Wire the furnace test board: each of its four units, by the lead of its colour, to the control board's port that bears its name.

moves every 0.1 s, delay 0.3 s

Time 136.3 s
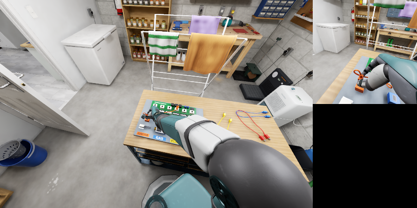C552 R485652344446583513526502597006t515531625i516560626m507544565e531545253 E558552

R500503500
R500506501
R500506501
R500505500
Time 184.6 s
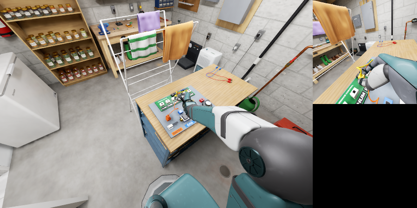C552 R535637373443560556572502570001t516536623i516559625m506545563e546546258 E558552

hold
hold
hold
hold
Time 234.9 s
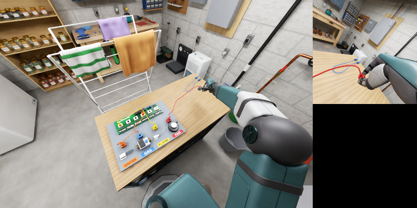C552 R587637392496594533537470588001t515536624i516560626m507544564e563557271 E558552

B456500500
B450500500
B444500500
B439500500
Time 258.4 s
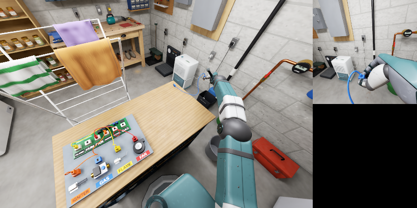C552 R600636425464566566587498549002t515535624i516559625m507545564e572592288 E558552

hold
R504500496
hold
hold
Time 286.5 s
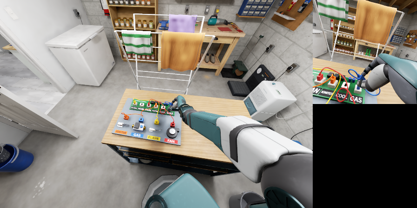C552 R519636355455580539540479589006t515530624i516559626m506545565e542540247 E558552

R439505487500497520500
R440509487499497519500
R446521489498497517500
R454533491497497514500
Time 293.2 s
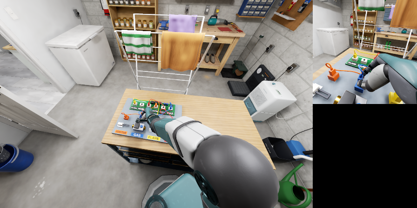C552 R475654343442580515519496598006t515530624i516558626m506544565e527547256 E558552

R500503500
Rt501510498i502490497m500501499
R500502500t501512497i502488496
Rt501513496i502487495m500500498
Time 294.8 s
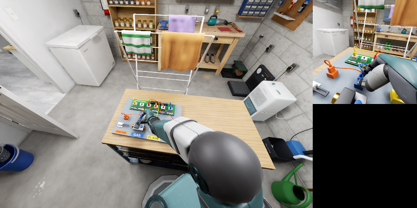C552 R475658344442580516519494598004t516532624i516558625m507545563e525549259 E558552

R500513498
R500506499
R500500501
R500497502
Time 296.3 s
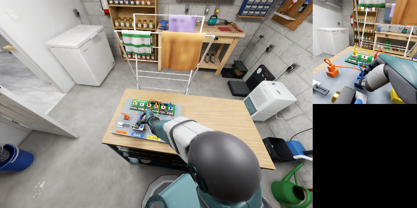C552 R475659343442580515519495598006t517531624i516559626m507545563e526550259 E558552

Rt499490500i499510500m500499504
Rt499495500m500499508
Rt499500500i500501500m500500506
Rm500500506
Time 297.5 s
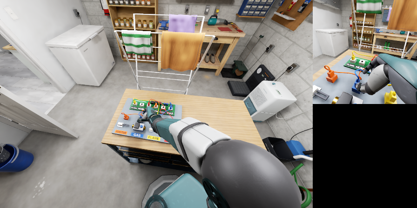C552 R478648342442580517521495598020t515522624i515571625m507543574e529545253 E558552

R501493500
hold
hold
R512488495500502500500
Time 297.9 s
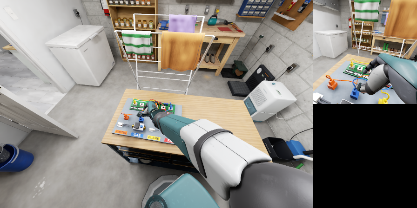C552 R479637342443580517522495597020t515522624i515571625m507543574e533540245 E558552

R527477491500505500500
R544475488500507500500
R554483487500509500500
R559491487500511500500
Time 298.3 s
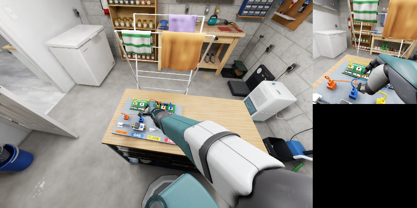C552 R483633341443580518523495597020t515522624i515571625m507543574e535539242 E558552

R562495487500512500500
R563497488499513500500
R563498489499514500500
R564498488500514499500
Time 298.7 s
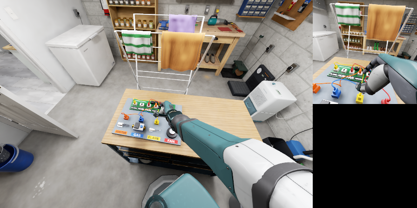C552 R508627335446580528539495592020t515522624i515571625m507543574e544533227 E558552

R565498488500514499500
R564498488500515499500
R564498488499515500500
R563497488499515500500
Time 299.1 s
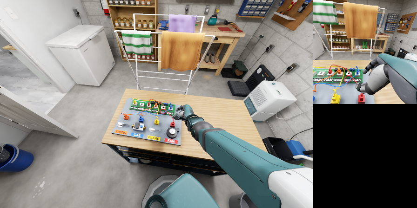C552 R533626331453580537556495582020t515522624i515571625m507543574e548532217 E558552

R559498489500515499500
R548498491500512499500
R535499493500509499500
R521499496
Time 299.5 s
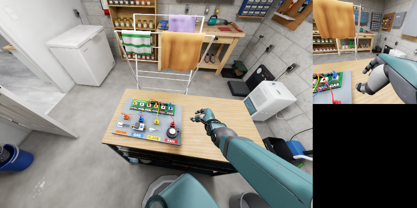C552 R555624327460580545571496570020t515522624i515571625m507543574e548532212 E558552

hold
hold
hold
hold
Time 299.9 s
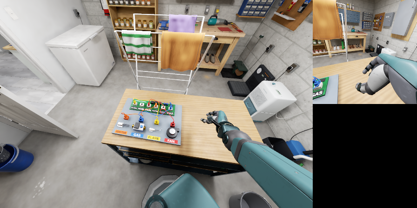C552 R567624325465580549578495563020t515522624i515571625m507543574e548532211 E558552

hold
hold
R501500501
hold
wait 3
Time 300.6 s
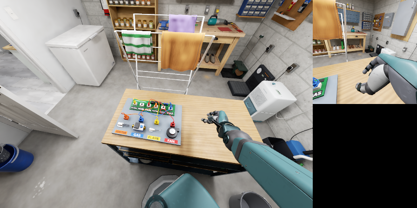C552 R568624325466580549578495563020t515522624i515571625m507543574e548532211 E558552

hold
hold
hold
hold
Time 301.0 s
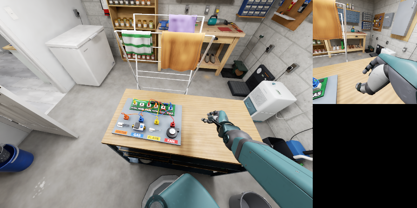C552 R568624325466580549578495563020t515522624i515571625m507543574e548532211 E558552

hold
hold
hold
hold
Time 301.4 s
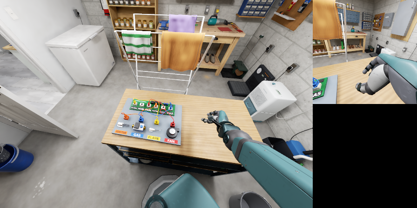C552 R568624325466580549578495563020t515522624i515571625m507543574e548532211 E558552

done
